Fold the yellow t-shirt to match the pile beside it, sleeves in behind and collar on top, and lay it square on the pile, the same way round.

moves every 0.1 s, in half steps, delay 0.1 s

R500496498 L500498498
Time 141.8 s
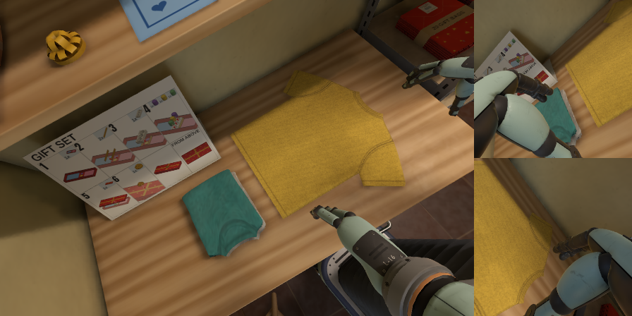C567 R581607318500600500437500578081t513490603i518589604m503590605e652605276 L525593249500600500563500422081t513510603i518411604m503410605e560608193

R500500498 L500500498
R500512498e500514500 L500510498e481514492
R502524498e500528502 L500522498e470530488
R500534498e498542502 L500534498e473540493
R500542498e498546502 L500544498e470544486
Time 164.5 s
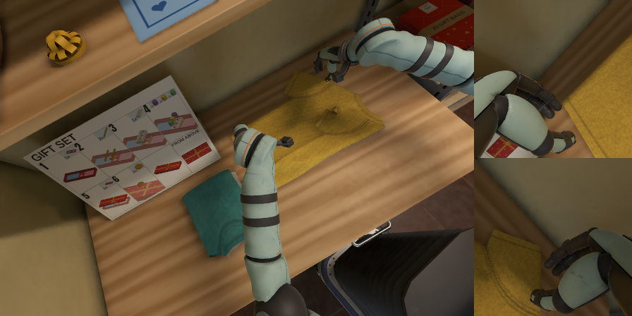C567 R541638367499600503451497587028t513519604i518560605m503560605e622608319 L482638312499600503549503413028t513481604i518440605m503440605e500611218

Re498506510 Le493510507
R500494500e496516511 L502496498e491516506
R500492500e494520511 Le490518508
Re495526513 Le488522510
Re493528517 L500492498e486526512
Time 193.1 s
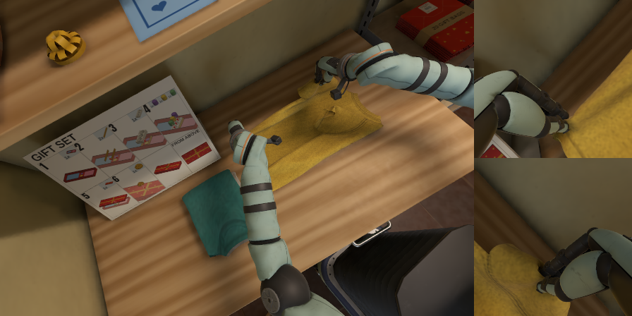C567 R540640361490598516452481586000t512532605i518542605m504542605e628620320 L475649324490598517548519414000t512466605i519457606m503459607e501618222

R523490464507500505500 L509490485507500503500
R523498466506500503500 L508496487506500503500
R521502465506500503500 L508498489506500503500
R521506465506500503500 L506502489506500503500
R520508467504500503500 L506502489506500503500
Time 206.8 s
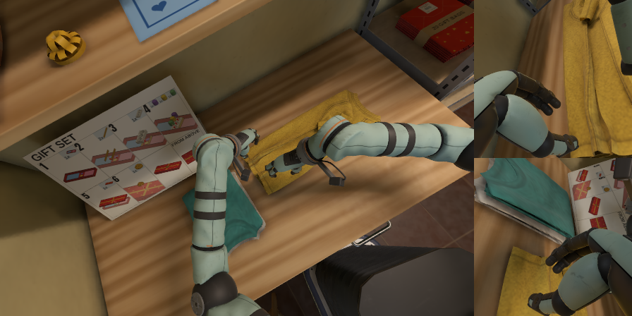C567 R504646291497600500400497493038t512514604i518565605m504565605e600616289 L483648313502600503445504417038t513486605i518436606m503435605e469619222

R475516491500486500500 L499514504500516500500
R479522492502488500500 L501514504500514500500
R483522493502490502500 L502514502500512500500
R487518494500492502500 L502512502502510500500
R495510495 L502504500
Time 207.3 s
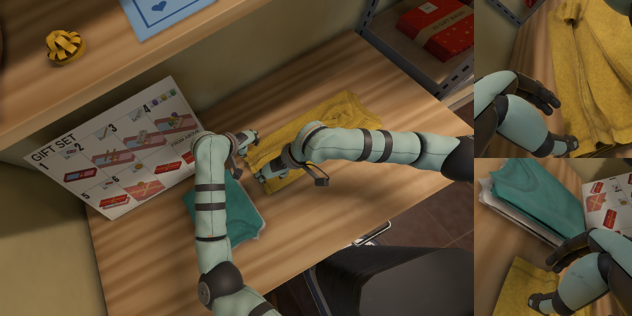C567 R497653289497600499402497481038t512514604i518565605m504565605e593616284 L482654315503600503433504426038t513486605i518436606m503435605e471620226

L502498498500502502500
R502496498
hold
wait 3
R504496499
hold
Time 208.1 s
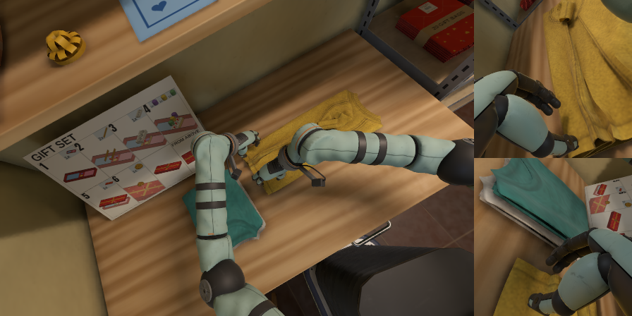C567 R497654289496600499402496481038t512514604i518565605m504565605e593616284 L482654315502600503432503427038t513486605i518436606m503435605e471619226

hold
R504496499500498500500
hold
R504500499500498500500 L502498498500502500500
R505506497500496500500 L502504498500504500500
R505510497500492500500 L502510498500508500500
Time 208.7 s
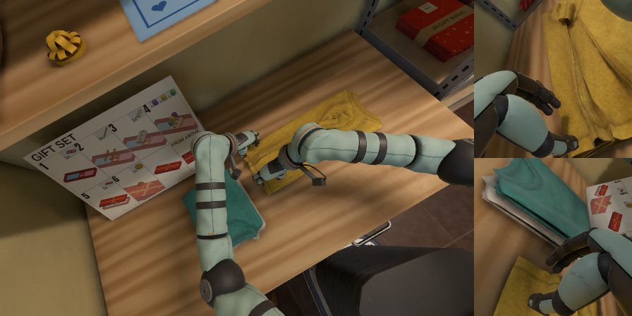C567 R497655289497600499402497478038t512514604i518565605m504565605e593616284 L482655315502600503431504428038t513486605i518436606m503435605e472620227

R507512497500490500500 L504512499500510500500
R509512498500490500500 L504512501500510500500
R507510497500490500500 L504510499500508500500
R507506497502492500500e498494502 L504506499500506500500
R505500497 L502500498
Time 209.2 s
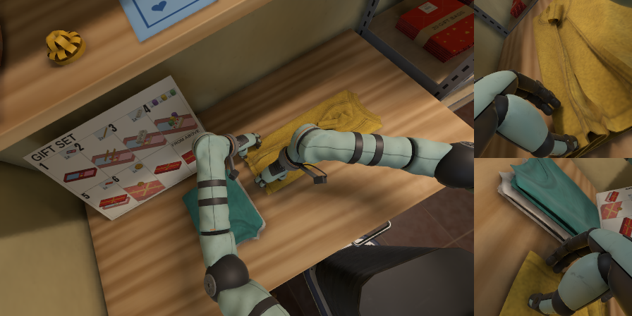C567 R498659288497600499405497470038t512514604i518565605m504565605e592617283 L483658315503600502425504434038t513486605i518436606m503435605e474620229

hold
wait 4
L504496499
hold
hold
hold
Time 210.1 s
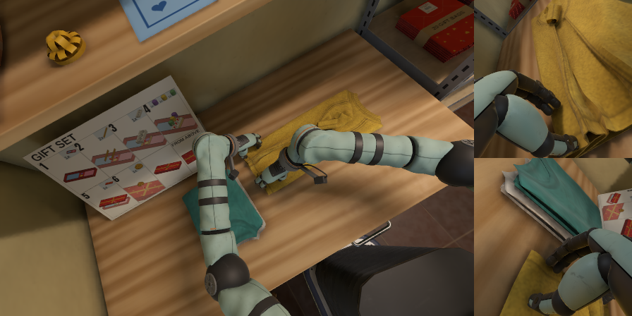C567 R498659288497600499405497469038t512514604i518565605m504565605e592617283 L483658315503600502425504434038t513486605i518436606m503435605e474620229

R502498498 L502498498
R502500498 L502502498
R502502498 L503502496
R504504499 L502502498
R504504499 L502504498
R502504498 L504504499
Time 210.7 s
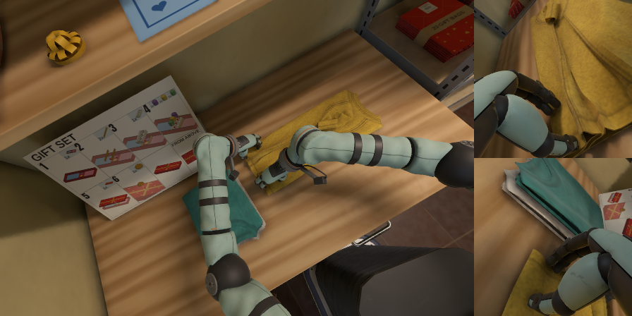C567 R498660288497600499405497469038t512514604i518565605m504565605e592617283 L483660315503600502425504434038t513486605i518436606m503435605e474621229

hold
Rt501500500
R502504500
L502504498i500500499
Ri501499500 Lt501499499
Li500499499
Rt501500501 Lt502499500
hold
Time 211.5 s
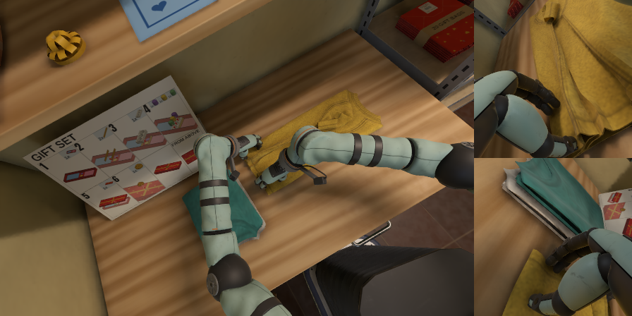C567 R498660288497600499405497469038t512514604i518564605m504565605e592617283 L483660315503600502425503434039t512487604i518435605m503435605e474621229

Li500500501
R504504499t501505500i500495500m500495500 L502504500t501495500i500504500m500505500
R506504499 L504504501
R508504501t501505500i499495500m500495500 L506504503i500505500
R508504501t501506500i500495500m500495500 L507504503i500504500m500505500
R508504501i500495500m500495500 L506504503t500496500m500505500
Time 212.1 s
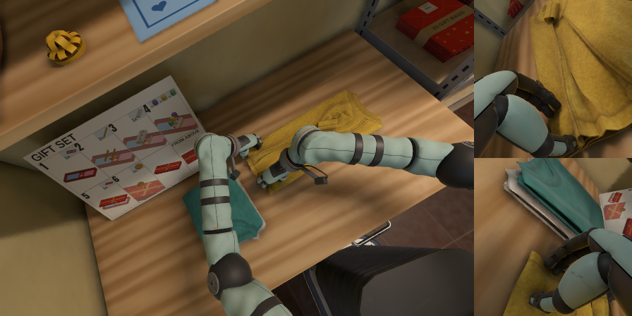C567 R499660289497600500405497469030t512517605i518559605m504560605e593617283 L483660315502600502425503434032t512485604i517440605m503440605e475621230

R508506501t501505500i500495500m500495500 L506504503i500504500m500505500
R508504501t501506500i500495500m500495500 L506504503t500496500i500504500m500505500
R508504501t501506500i500495500m500495500 L506504503m500505500
R506504501t501506500i500494500m500495500 L506504503t501495500i500504500m500505500
R508504501t501506500i500494500m500495500 L506504503i500504500m500505500
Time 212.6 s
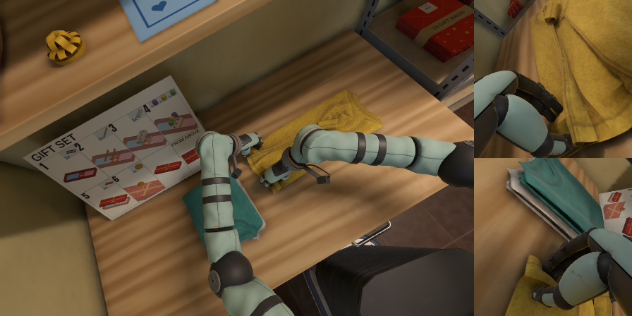C567 R500660289497600500405497469017t512523605i518553606m504553605e594618284 L484660316502600502425503434025t512484604i517445605m503447605e475621230

R508502501t501506500i500494500m500495500 L506504503t501495500m500505500
R508502501t500507500i500493500m500495500 L506504503t501495500i500504500m500505500
R508504501t500507500i500493500m500495500 L507504503t501495500i500504500m500506500
R508504501t501508499i500492499m500494500 Lt500494500i500504500m500506499
R508504501t501509499i500491498m500494500 L506504501i500504500m500506499
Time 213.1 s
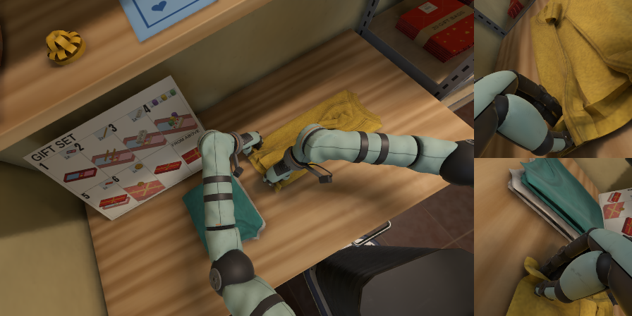C567 R501660289496600499405496469005t512529606i518546607m504547606e596619285 L485660317502600502425503434014t512480605i517451605m503455606e476621231

Ri499491497m500493499 Lt500493500i500504500m500506499
Rt502513496i498490496m500495497 Lt501493500i500504500m500505500
Rt504530487i497480491m500489494 Lt501498500i500505500m500506500
Rt507543475i496473484m501485491 Li500505500
Rt509545471i496470481m501484491 Li500505499
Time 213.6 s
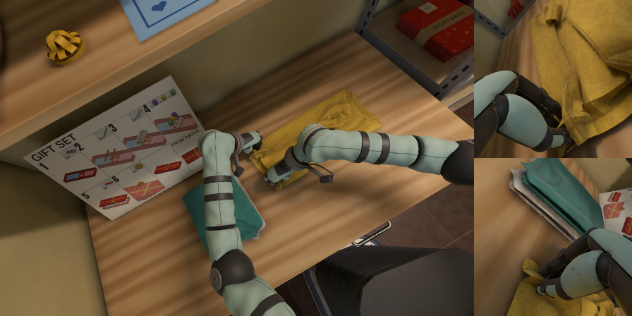C567 R502660289497600499405497469001t510530606i518542605m502545606e596619285 L486660317503600502425503434009t512479605i517456606m503460607e476621231

Rt509545471 Li500506499
Ri496472482 Lt501487497i500505498m501505497
Lt503472490i499514493m502510494
Lt505459480i497522487m502514491
Lt506458477i497524485m502515490
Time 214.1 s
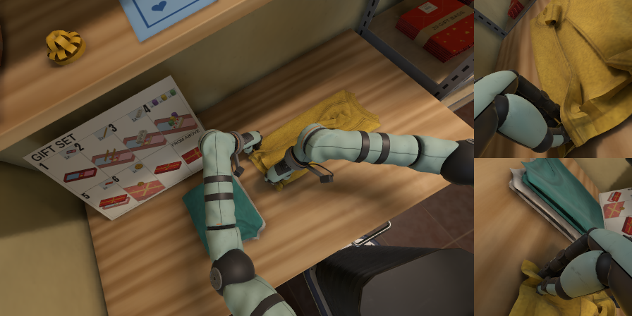C567 R502660289497600499405497470000t510530606i518541605m504545606e596619285 L486660317503600502425504434002t512476604i517460604m503461606e476621231

hold
Li497524484
Lt506459477i497525484
hold
Lt506458476
Li496526483
hold
R502500500 L502502498
R504488501498502502500 L502490500
R506476503 L504476501500500502500t507457476
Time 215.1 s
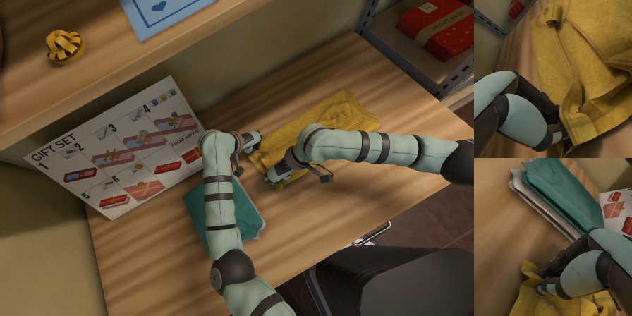C567 R502659290496600499405496470000t510530606i518541605m504545606e596619285 L486659317503600502425504434001t512475604i518461605m504461606e476620231

R508466501497500504500 L508464501
R510460500 L510460500498500502500
R514460503499500504500 L512460500
R515462507 L513462505
R515464507500500502500 L517464507500500502500t506457475
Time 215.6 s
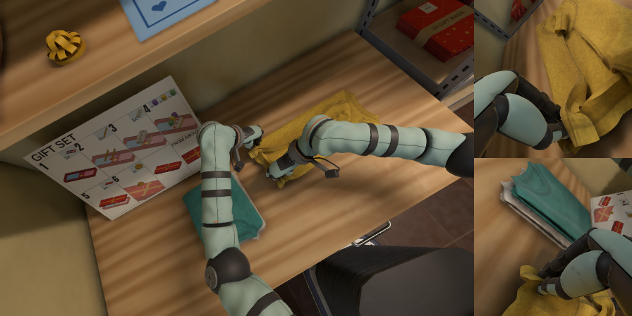C567 R504650291494600498405493470000t510530606i518540605m504545606e600616289 L488651318502600501425502434001t512474605i518461605m504461606e474616233

R517466507499500504500 L519464510
R521466510 L521464510498500502500
R522466510498500502500 L523466508
R524466511497500504500 L524468511
R526468513 L526468513500498502500
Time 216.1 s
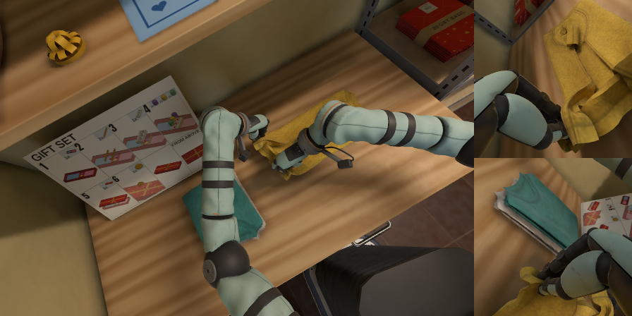C567 R508642294491600497405490471000t509531605i518539604m504545606e605615293 L492642321500600500425500434001t512474605i518461605m504460606e475612237

R528470513500500502500 L528468513
R530472516499500504500 L530470514
R532474516 L530474514498500502500
R534476516498500502500 L532474516
R536476517497500504500 L536474517
